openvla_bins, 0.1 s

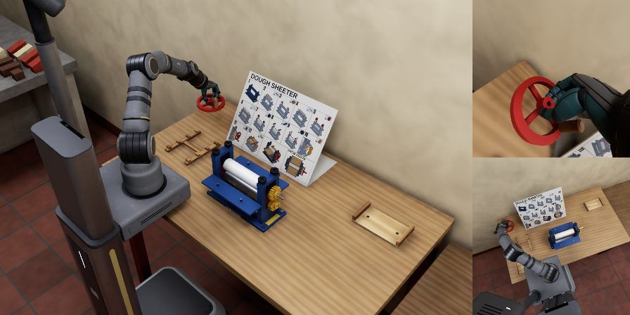R -108 -242 2029, 3 77 64, 73 -46 51, 20, tips 12 23 104, 17 55 105, 4 54 105. Base. Camera 2015, -3 -77 -64

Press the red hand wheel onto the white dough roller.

128 128 128 128 128 128 15 128 128 128 128 128 128 128 128 128 128 128 128
